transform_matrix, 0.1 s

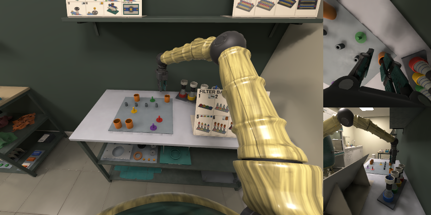R 965 -213 133, -1 0 -100, 15 -99 0, 30. Base. Head -13 40. Camera 133 -19 644, 75 -17 -64, -22 -98 0
matrix: 0.989 0.146 -0.006 0.965 0.146 -0.989 0.000 -0.213 -0.006 0.000 -1.000 0.133; gripper: 0.030
base: 0.000 0.000 0.000
head: -0.224 0.700

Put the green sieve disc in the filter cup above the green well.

matrix: 0.989 0.146 0.000 0.981 0.146 -0.989 0.002 -0.170 0.000 -0.002 -1.000 0.114
